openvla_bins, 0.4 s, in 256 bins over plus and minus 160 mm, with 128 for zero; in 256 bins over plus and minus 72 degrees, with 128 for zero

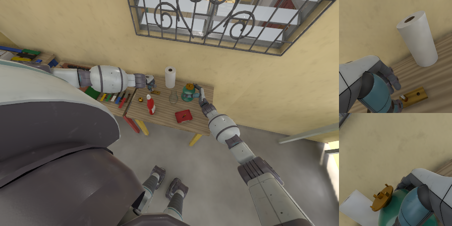R 160 -190 939, -81 -34 47, 54 -75 39, 99, tips 21 -9 153, 30 111 155, 5 109 154. L -154 -214 961, 1 41 91, -13 91 -40, 23, tips 21 -36 153, 34 -80 154, 9 -80 154. Base. Camera 834, 0 -45 -89

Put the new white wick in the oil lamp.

128 128 128 128 128 128 180 128 128 128 128 128 128 128 128 128 128 129 129 128 128 128 51 128 128 128 128 128 128 128 128 128 128 128 128
